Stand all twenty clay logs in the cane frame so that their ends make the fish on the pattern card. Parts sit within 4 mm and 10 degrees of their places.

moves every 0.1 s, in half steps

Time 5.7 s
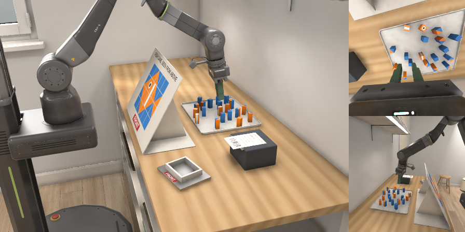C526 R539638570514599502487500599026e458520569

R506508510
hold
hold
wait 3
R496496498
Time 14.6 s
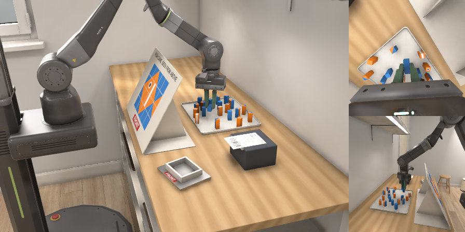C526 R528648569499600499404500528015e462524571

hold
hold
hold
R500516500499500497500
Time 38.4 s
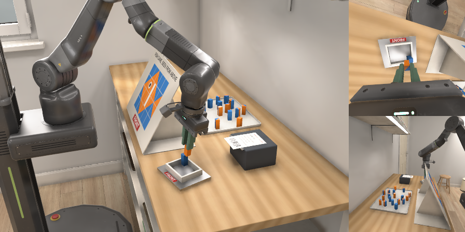C526 R503641485488597520448477583015e456524519

hold
R497512501
R496528503
R498536504501500498500
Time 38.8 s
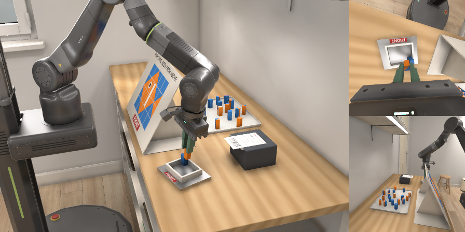C526 R503645485488597520449477583015e457526519

R498534504
R498532504
R497528505
R497516505
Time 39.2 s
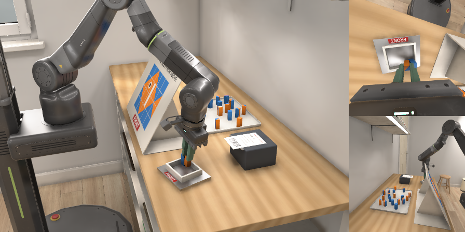C526 R503652486488597520448477582015e460529517

hold
hold
R497500501
R498502499500500500516
hold
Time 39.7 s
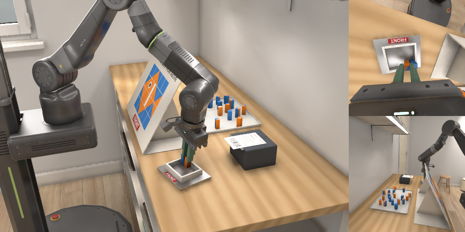C526 R503653486488597520448477582015e460530517

hold
hold
hold
hold
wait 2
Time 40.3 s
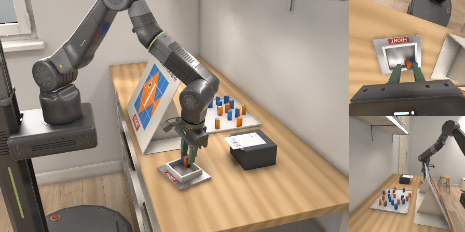C526 R503653486488597520448477582031e460530517

R500482504
R506466515500500500495
R525458546
R544462578
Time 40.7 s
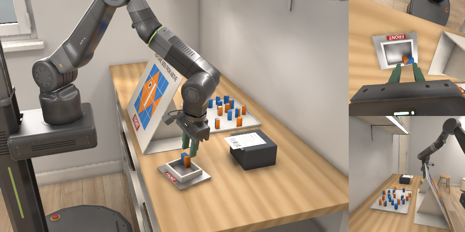C526 R506647490488597520449477583031e459527521

R553470599
R554480607
R549488611499500497500
R545492613497496496500
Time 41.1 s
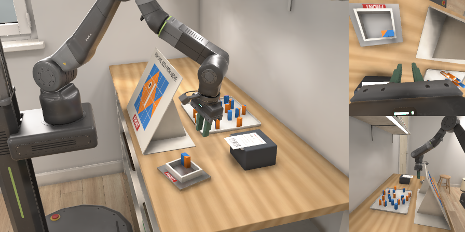C526 R518643513488597519448478583026e462525534

R542496616496494495500
R537502616496492495500
R529506618494490494500
R525508618494490494500
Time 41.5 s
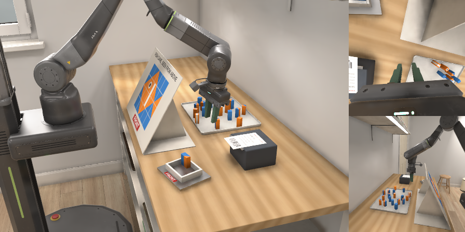C526 R526643538490598514443483580026e464525549

R516508620492488493500
R510508619492488493500
R502508622492488493500
R494508620493488492500
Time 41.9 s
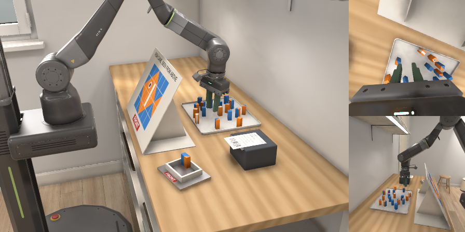C526 R529646564494600507435490576026e464525565

R487506620493488492500
R480504617495488493500
R476504603496490495500
R476502585496492495500
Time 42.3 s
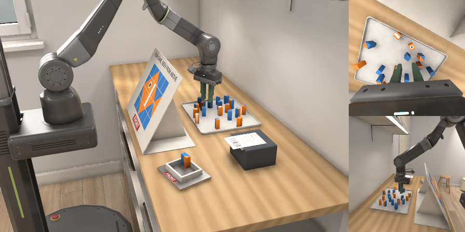C526 R525647589498600502429497570026e459525580

R480502562497496496500
R484500537499496497500
R491500516
R495498504
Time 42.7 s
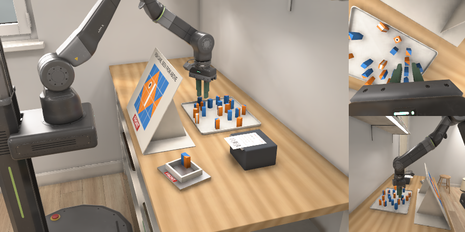C526 R522648599500600500426500568026e457524586

hold
hold
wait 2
R499498497
R500498496
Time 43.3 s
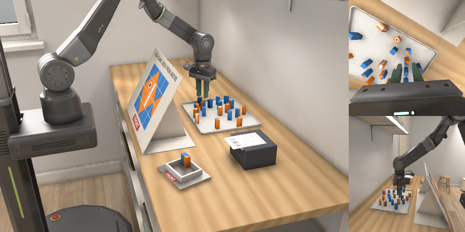C526 R522647599500600501426500568026e457524586

hold
R498500499
hold
hold
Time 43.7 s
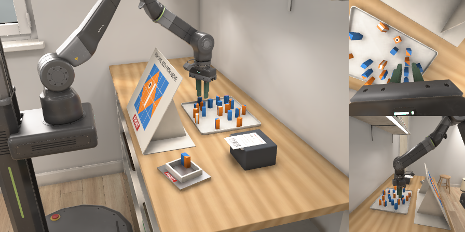C526 R522648598500600501426500568026e457524586

R498514499
R496528498
R496530500
R497524501
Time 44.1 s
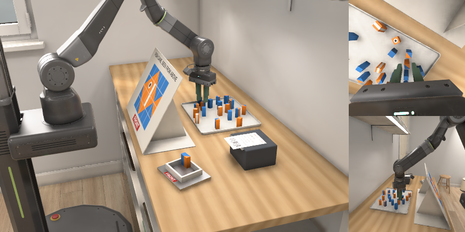C526 R522652598500600501426500568026e459527587

R498514499
hold
R498500499
R498500499500500500487
hold
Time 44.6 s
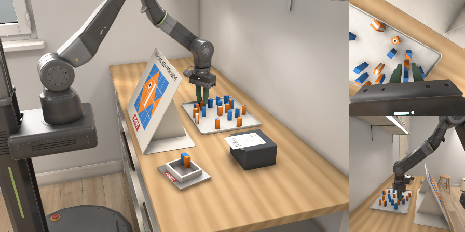C526 R522655598500600501426500568026e460528587

hold
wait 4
R498498499500500500497
hold
hold
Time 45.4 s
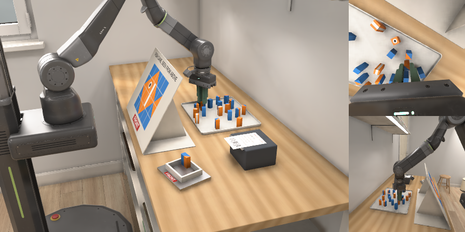C526 R522654598500600501426500568015e460528587

R498480499
R500460496
R506446476
R513442450
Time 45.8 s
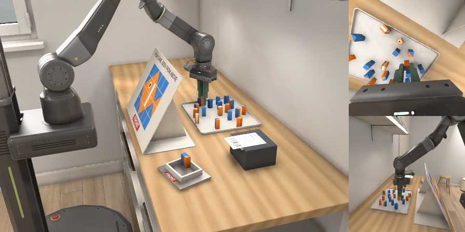C526 R523646595500600501426500568015e457524585

R521452420
R525466395
R525470384
R518470382
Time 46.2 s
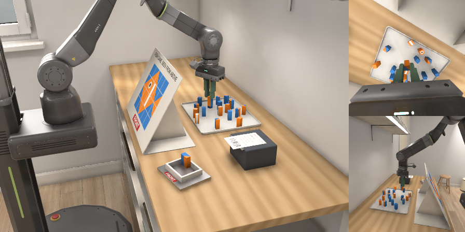C526 R528638573500600501426499568015e457520573

R511472383
R505476382500502500500
R499480381503506504500
R490484381504510505500
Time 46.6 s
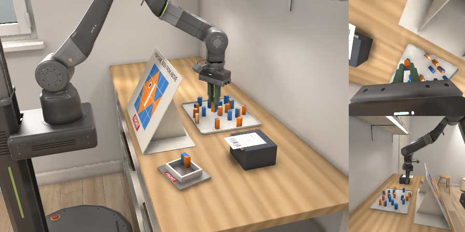C526 R529633547498600503429497570015e457519559

R482490383506512506500
R474494385507514508500
R466500386507516508500
R461504388508516507500
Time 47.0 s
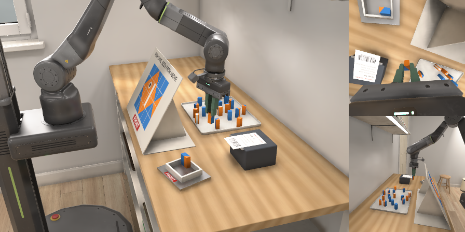C526 R523633521494599509437489577015e458519545

R455508391508514507500
R451512394508514507500
R448518394508512507500
R448522399506510506500
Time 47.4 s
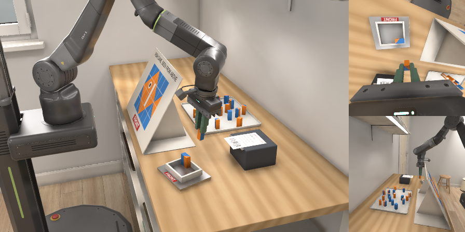C526 R513637498490598517445481581015e457521530

R453522411503508504500
R460520426501504503500
R471516448
R482510465
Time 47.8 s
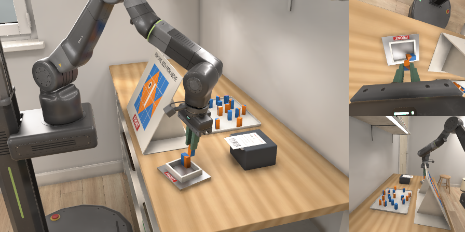C526 R506641484489598518448479583015e456525519

R491502484
hold
hold
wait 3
R498498504
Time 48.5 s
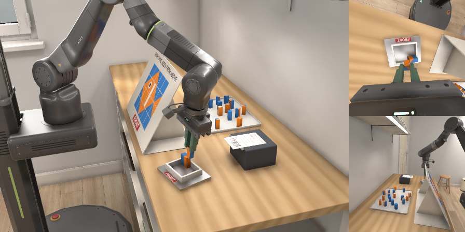C526 R505641482489598518448479583015e456525518

hold
hold
hold
R496512503501500498500
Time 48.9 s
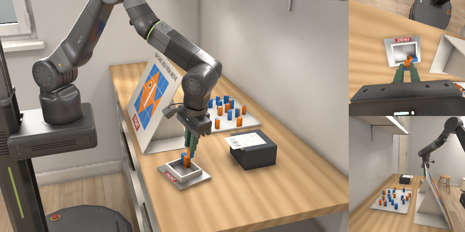C526 R505641482489598518448479583015e456525518

R496528503
R497534501
R498534504
R497532505
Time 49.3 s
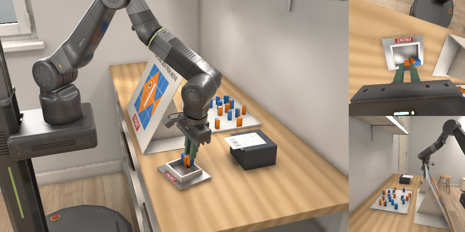C526 R505649482489598518448479583015e459529517

R497528505
R498516504
hold
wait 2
R497500501
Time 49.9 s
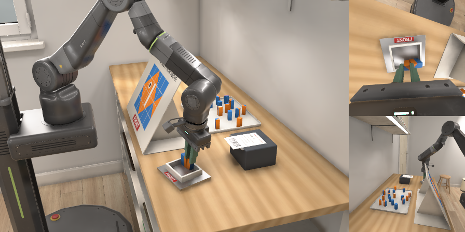C526 R505652483490598518448479583015e460531516

R500502500500500500516
hold
hold
hold
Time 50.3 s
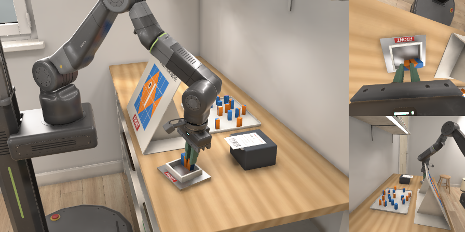C526 R506653483489598518448479583015e461531516

hold
hold
hold
hold
R499482506
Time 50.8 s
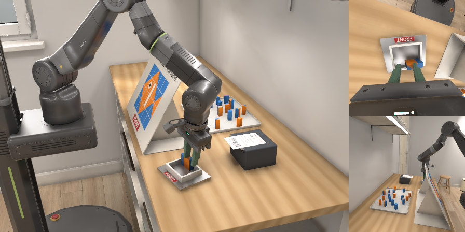C526 R506653483489598518448479583031e461531516

R505464516500500500495
R524452547
R543450580
R554456602
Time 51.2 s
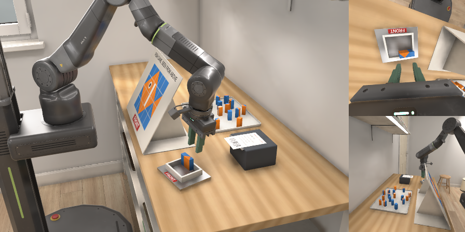C526 R511644492489598518448479583031e460526523

R557462608
R555472612
R552482615
R544492620
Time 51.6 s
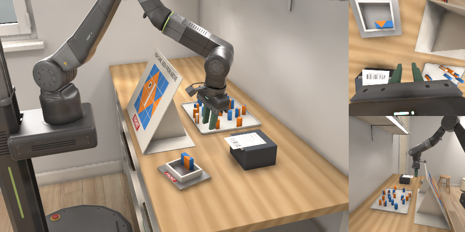C526 R523638516489598518448479583026e462524537

R535498624501502498500
R525506625497508496500
R515512627496516495500
R503518624491528495500
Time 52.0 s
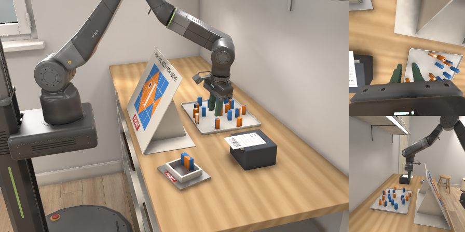C526 R530640544492598516453482586026e463524552

R492520623487540495500
R481522622485546494500
R474524618485546494500
R470520605486542497500
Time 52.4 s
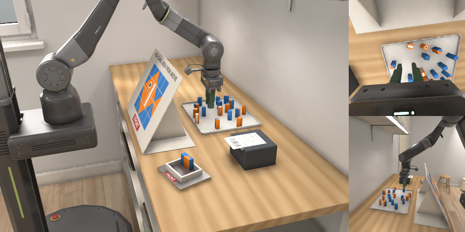C526 R527645570499600507482493598026e460522569

R470514588488534498500
R477510563492522498500
R485506540498510499500
R492502519500504500500
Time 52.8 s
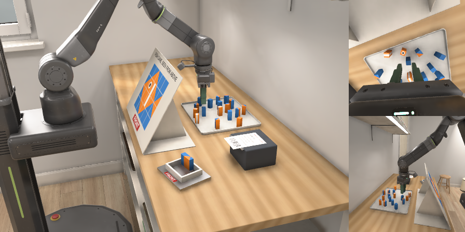C526 R522648585501600500499500600026e457522579

hold
hold
hold
hold
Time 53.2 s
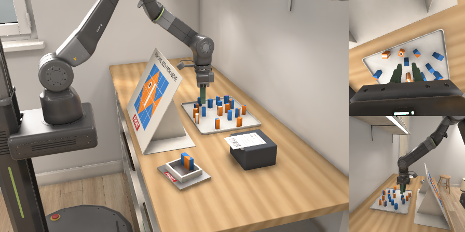C526 R522648586501600500500500600026e457522579

hold
R499498497
hold
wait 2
R498514499
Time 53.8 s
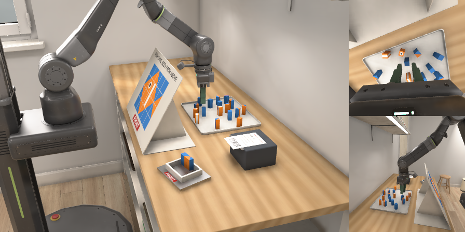C526 R522648585501600500500500600026e457522579

R499528497500502500500
R499530497
R500522500
R497512501
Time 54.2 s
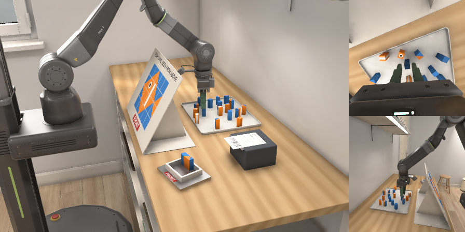C526 R522653585500600500501500600026e460525580

R497506501
R498502499
hold
R498498499500500500487
hold
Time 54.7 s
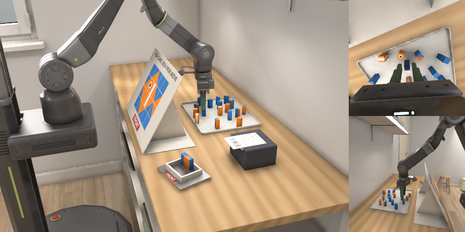C526 R522654585500600500501500600026e461526580

hold
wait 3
R498498499500500500497
hold
hold
